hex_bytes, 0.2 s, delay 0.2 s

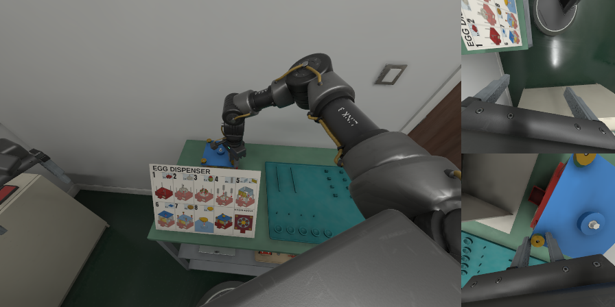R 14 589 502, 0 100 1, -55 -1 83, 31. L -403 317 166, 0 100 0, -39 0 -92, 110. Base. Camera 756, 0 73 69, 100 0 0

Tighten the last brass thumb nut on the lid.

8008008007FE7F97BFD85800800800800800800000800800800
